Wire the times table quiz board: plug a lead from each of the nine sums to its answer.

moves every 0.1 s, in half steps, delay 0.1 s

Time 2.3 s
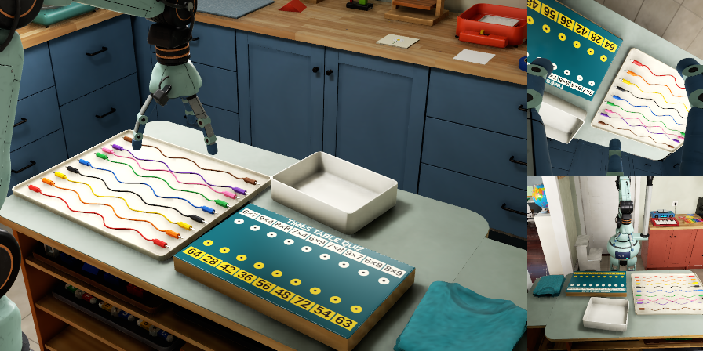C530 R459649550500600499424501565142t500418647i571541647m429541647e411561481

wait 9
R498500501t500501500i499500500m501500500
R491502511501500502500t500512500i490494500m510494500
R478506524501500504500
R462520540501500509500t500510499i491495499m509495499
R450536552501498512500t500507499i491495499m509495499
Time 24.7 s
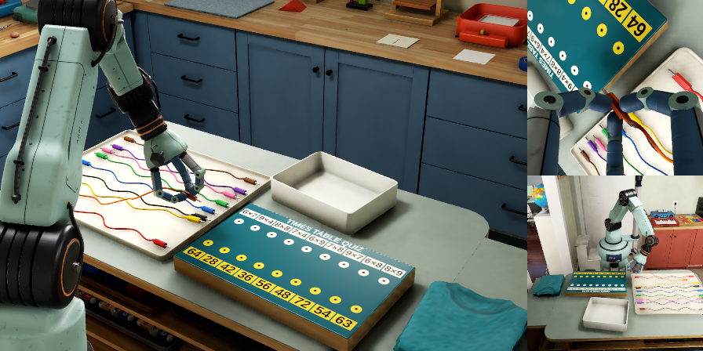C530 R463689565544587477423550540011t500487631i512507631m488507630e430578511

R578414433i490499494
R576416434i489498493m512497492
R576416434t500501500
R576416434
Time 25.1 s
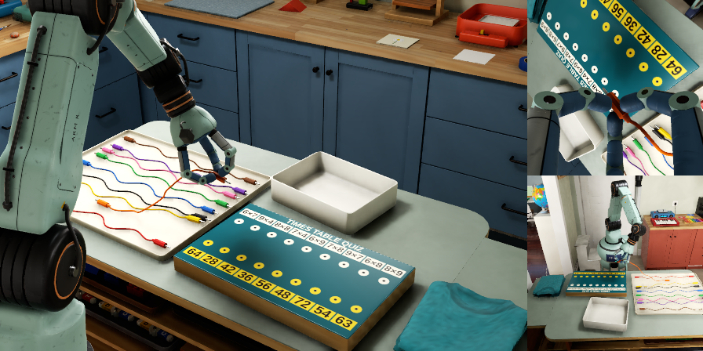C530 R478672552544587477423550540011t500487631i512508630m488507630e433569498

R576416434
R576416434
R576416434m512498492
R579424437
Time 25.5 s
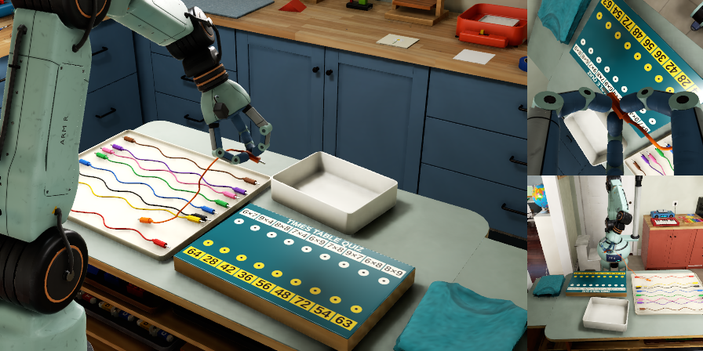C530 R495653537544587477423550540011t500487631i512508630m488507630e433561481

R585434438
R588452444
R594468447i490498494
R598486454502500499500m511498493
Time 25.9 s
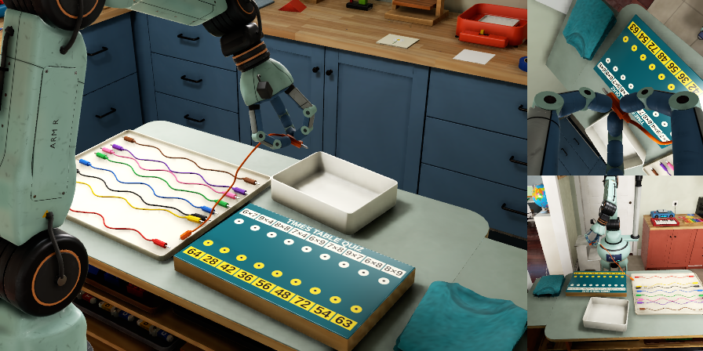C530 R514640523544587477423550540011t500487631i512508630m488507630e433559473

R600500458504500503500
R591518467508502511500
R580536475518504520500m512498492
R565558485528506535500
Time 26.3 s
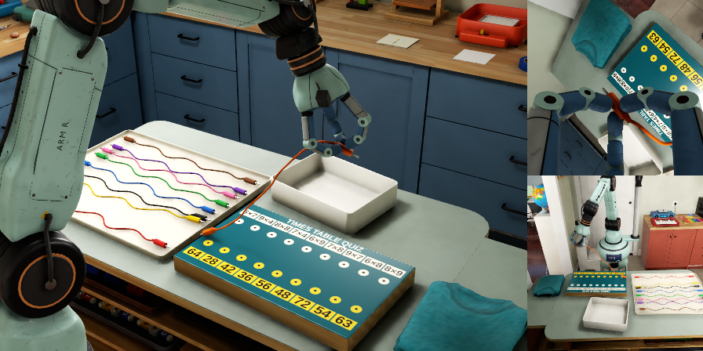C530 R535642515537591481420542543011t500488631i512508631m488507630e441562476

R551576493535506547500m511498493
R544588501541508555500
R541594505544508560500t500499500
R540598506543508563500
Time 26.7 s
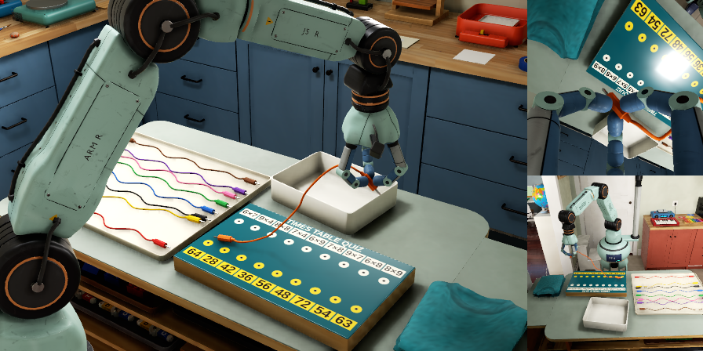C530 R545660514500600506416496553011t500488631i512508631m488507630e462572478

R538598507541508564500
R532596505537508560500t500501500i488497492m512498492
R528592505531506549500t500503499i487497491m513497491
R518586504522504536500m514497490
